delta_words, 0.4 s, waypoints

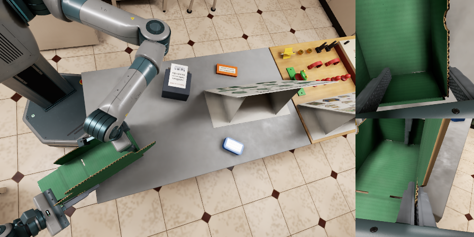R -206 736 -47, 69 52 50, 59 0 -81, 3. L -110 736 138, 10 99 7, -59 0 81, 96. Base. Camera 769, 13 95 29, 99 -14 0

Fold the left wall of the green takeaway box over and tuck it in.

R left 4 down 1 near 4 ccw 1 close 3 L right 4 down 10 away 3 ccw 2 close 1 B500500500
